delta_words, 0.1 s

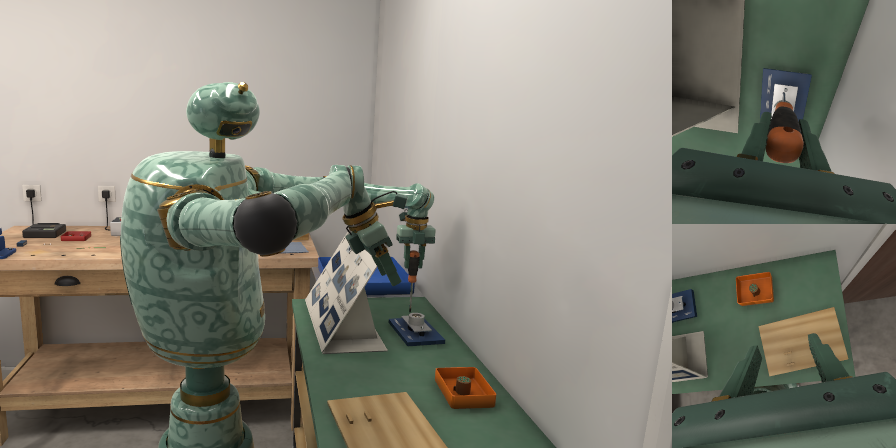R 121 333 1057, 47 88 11, 23 0 -97, 59. L 259 473 1611, -1 100 4, 99 0 12, 32. Base. Camera 686, 1 21 98, 100 -4 0

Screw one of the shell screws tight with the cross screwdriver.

R right 0 L right 3 down 7 away 3 tipaway 0 close 32 B500500500
